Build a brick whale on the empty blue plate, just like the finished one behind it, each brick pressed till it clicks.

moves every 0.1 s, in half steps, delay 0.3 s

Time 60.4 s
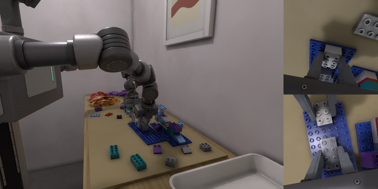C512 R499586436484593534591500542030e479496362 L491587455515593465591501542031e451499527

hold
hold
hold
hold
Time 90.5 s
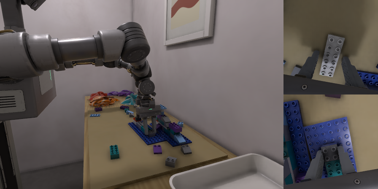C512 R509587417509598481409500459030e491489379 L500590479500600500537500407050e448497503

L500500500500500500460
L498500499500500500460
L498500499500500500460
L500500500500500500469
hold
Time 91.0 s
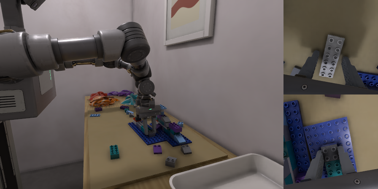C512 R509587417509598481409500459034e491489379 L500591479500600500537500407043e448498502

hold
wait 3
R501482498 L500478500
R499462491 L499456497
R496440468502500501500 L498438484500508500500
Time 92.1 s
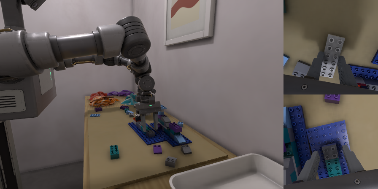C512 R508581415509598481409500459049e491484375 L500584478500600500535500406031e448493503

R488442413516500509500 L498478436500586500500
R488448422516500509500 L499486433500590500500
R490454433514500508500 L498490430500592500500
R493468452510500506500 L498494430498590499500
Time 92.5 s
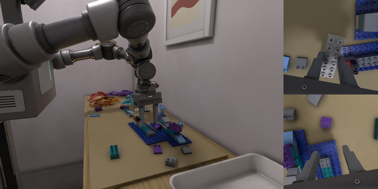C512 R506566398506599489409501459049e493472351 L500573468500600500495500400031e449484496

R495480470 L498500430498586499500
R499490487502500501500 L497508432500574500500
R499496497 L498516436500558500500
L496532447500536500500
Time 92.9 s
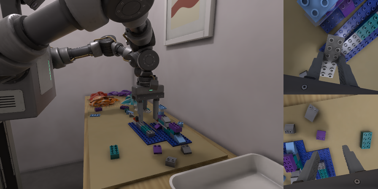C512 R504557384501600499409500458049e490468328 L500571454500600500436500423031e450479485

L496548462500518500500
L497548481
L498536495
L499518502
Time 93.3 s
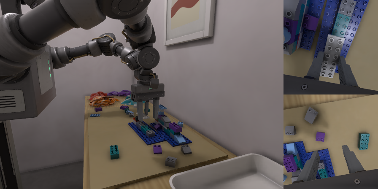C512 R504556382500600500409501458049e489468325 L499575441500600500410500456031e452480474

hold
L500500500
hold
hold
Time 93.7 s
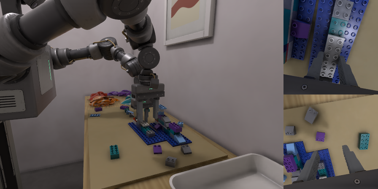C512 R504556382500600500409500458049e489468325 L499582438500600500409500459031e453485472

L499502502
L499504504500502500500
L499506502
L499506502
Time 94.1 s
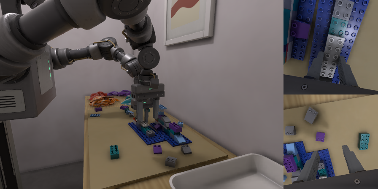C512 R504556382500600500409500458049e489468325 L499582438500600500409500459031e453485472

hold
L501504503
L499512502
L500522500
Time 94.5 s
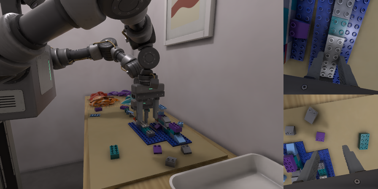C512 R504556382500600500409500458049e489468325 L499583439500600500409500459031e454486472

L500532500
L500540500e505534504
L500540500
hold
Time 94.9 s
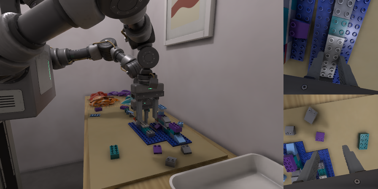C512 R504555382501600500409501458049e489468325 L499584439500600501409500459031e454486472

hold
hold
L499514502
L499504502
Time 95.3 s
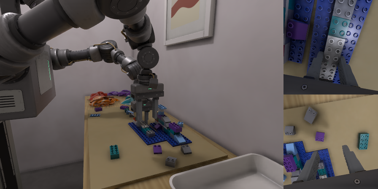C512 R504556382501600500409501458049e489468326 L499586439500600500409500459032e454489472

L500502500
L500500500500500500519
hold
hold
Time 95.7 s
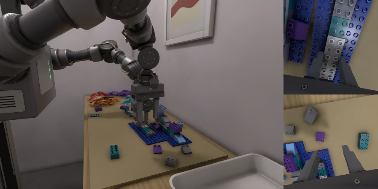C512 R504556382500600500409500458049e489468325 L499586439500600500409500459031e454489473

hold
hold
hold
R506506502500488500500 L499482502
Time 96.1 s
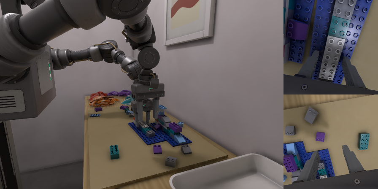C512 R504556382500600500409500458049e489468325 L499586439500600500409500459050e454489473

R510512502500470500500 L498460506
R513516505500446500500e503500514 L492438520
R513516505500428500500e502498516 L483432543
R513516505500418500500e502498516 L474454569
R512516507500414500500 L468484590499502502500
